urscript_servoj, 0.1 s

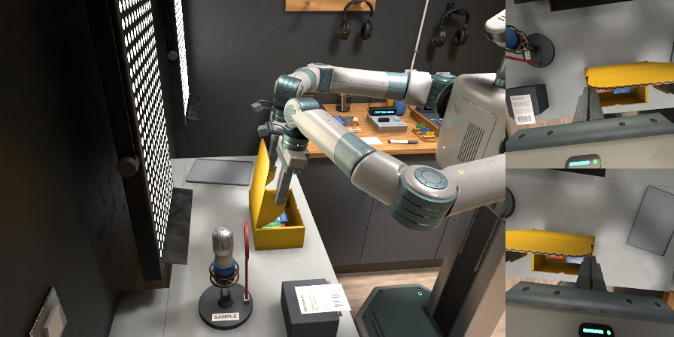R joints 92 23 -81 89 -98 95 66, 695 -90 178, 17 0 -99, -3 -100 0, 2. L joints 91 23 -80 89 -99 96 66, 694 91 178, 17 0 -99, 4 -100 0, 2. Torso joints 747. Base. Camera 853 892 754, -9 -86 -51, -100 10 1
servoj([1.6046, 0.4050, -1.4212, 1.5460, -1.7075, 1.6606, 1.1521]) # right
rq_move(251) # right
servoj([1.5865, 0.4036, -1.3927, 1.5461, -1.7249, 1.6838, 1.1585]) # left
rq_move(250) # left
set_torso([0.747])
set_base([0.000, 0.000, 0.0000])

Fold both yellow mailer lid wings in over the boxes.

servoj([1.5777, 0.4742, -1.4561, 1.8025, -1.8989, 1.5916, 1.3674]) # right
rq_move(249) # right
servoj([1.5591, 0.4693, -1.4257, 1.7964, -1.9049, 1.6207, 1.3654]) # left
rq_move(246) # left
set_base([0.000, 0.000, 0.0001])
